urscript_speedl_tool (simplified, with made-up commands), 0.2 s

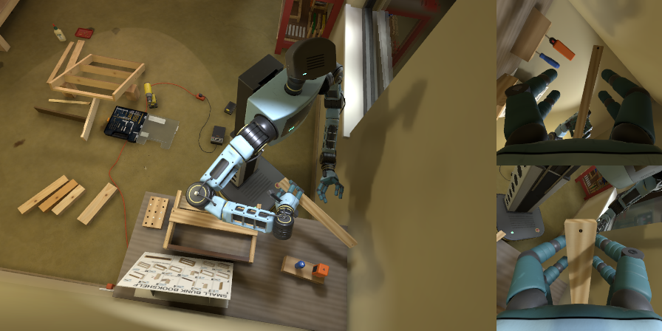R 249 1054 368, 26 57 78, 57 -74 35, 30, tips 18 -21 130, 19 25 131, -19 25 131, -19 -22 130. L 497 1273 412, -10 -16 -98, 66 -75 6, 61, tips 19 39 131, 19 -39 131, -19 -39 131, -19 39 131. Base. Camera 1441, 7 91 40, 100 -8 0

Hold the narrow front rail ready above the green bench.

right: speedl(in_tool([0.040, 0.069, 0.149, -0.14, 0.48, 0.36]), a=5)
right: rq_move(220)
right: set_thumb([0.000, 0.000, 0.000])
right: set_index([0.000, 0.000, 0.000])
right: set_middle([0.000, 0.000, 0.000])
right: set_ring([0.000, 0.000, 0.000])
left: speedl(in_tool([-0.006, -0.005, 0.031, -0.43, -0.47, -0.03]), a=5)
left: rq_move(114)
left: set_thumb([0.000, 0.000, 0.000])
left: set_index([0.000, 0.000, 0.000])
left: set_middle([0.000, 0.000, 0.000])
left: set_ring([0.000, 0.000, 0.000])
set_base([0.000, 0.000, 0.00])
